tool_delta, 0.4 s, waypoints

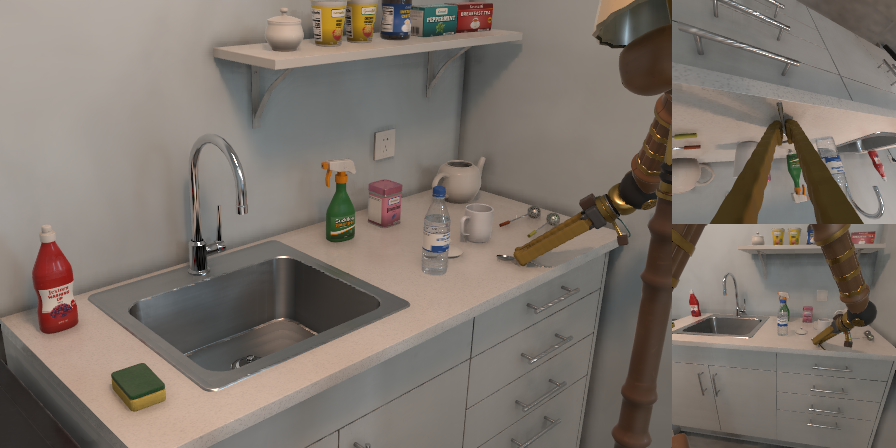R 486 729 1728, -73 64 26, -34 0 -94, 4. Camera 924, 0 35 94, 100 -1 0

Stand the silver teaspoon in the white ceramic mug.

R417477475493543471496
